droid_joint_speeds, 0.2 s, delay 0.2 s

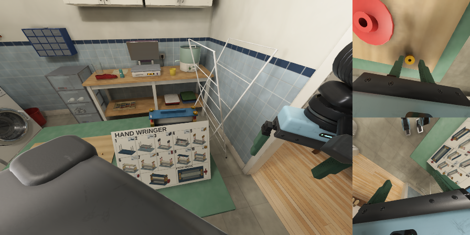R joints 102 29 -62 116 -76 115 -90, 346 -116 1193, 0 0 -100, 0 100 0, 110. L joints 109 132 -126 51 -76 65 -135, -179 795 862, -1 -1 -100, -80 -60 2, 40. Torso joints 504. Base. Head 27 40. Camera 107 39 1439, 68 35 -64, 45 -89 0

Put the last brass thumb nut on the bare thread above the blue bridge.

[0.00, 0.00, 0.00, 0.00, 0.00, 0.00, 0.00, 0.00, 0.24, -0.07, -0.15, -0.25, 0.00, -0.03, -0.08, 0.64, 0.000, 0.000, 0.000, 0.00, 0.00, 0.00]
